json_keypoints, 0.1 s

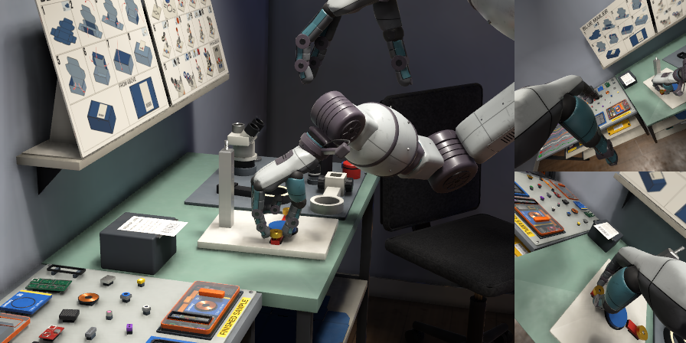R 743 146 49, 1 0 -100, 97 25 1, 9, tips 20 37 153, 24 78 155, 8 55 88. L 567 445 426, 0 0 -100, -100 0 0, 119, tips 22 14 152, 30 -130 154, 6 -130 154. Base. Camera 435 1716 662, 21 -93 -30, -98 -22 1
{"right": {"points": [741.8, 146.2, 169.2, 728.7, 142.4, 49.0, 756.9, 149.7, 49.3], "thumb": [20.1, 37.4, 153.1], "index": [24.2, 78.4, 155.2], "middle": [8.4, 55.4, 88.1]}, "left": {"points": [566.9, 444.8, 546.2, 497.6, 444.6, 426.0, 636.6, 444.4, 426.3], "thumb": [21.5, 13.6, 151.9], "index": [29.9, -129.6, 153.6], "middle": [5.8, -130.1, 154.5]}, "base": [0.0, 0.0, 0.000]}

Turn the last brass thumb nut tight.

{"right": {"points": [741.5, 146.5, 169.9, 725.6, 141.9, 49.7, 759.4, 150.7, 50.0], "thumb": [20.9, 32.8, 153.2], "index": [23.9, 82.5, 155.2], "middle": [8.4, 55.4, 87.7]}, "left": {"points": [566.7, 444.9, 546.2, 497.4, 444.7, 426.1, 636.4, 444.5, 426.3]}}
